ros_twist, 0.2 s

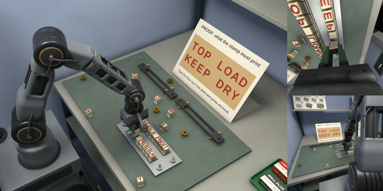R 416 -107 93, 0 0 -100, -100 0 0, 19. Base. Camera -12 -851 1070, 39 62 -69, 84 -54 0

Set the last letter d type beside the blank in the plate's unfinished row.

twist: {linear: {x: 0.003, y: 0.004, z: -0.039}, angular: {x: 0.00, y: 0.00, z: 0.00}}
gripper: {position: 0.000}
cmd_vel: {linear: {x: 0.000, y: 0.000}, angular: {z: 0.00}}
